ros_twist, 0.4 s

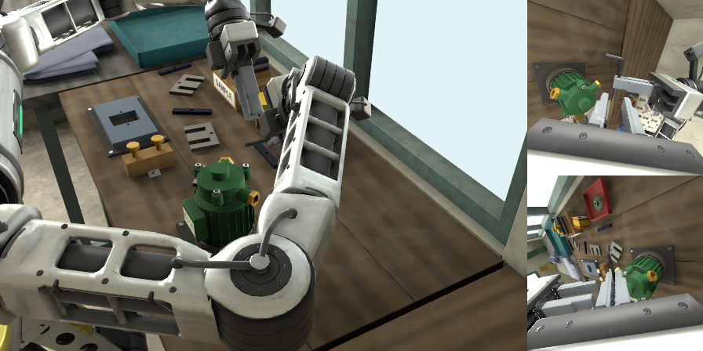R 454 -1 216, -6 68 -73, 5 -73 -68, 4. L 432 37 249, 0 -71 -71, 1 -71 71, 25. Base. Camera 214 -665 679, 25 76 -60, 94 -34 -3

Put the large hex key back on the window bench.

right_twist: {linear: {x: 0.011, y: -0.002, z: -0.001}, angular: {x: 0.06, y: 0.05, z: -0.07}}
right_gripper: {position: 0.000}
left_twist: {linear: {x: 0.000, y: 0.000, z: 0.000}, angular: {x: 0.00, y: 0.00, z: 0.00}}
left_gripper: {position: 0.025}
cmd_vel: {linear: {x: 0.000, y: 0.000}, angular: {z: 0.000}}
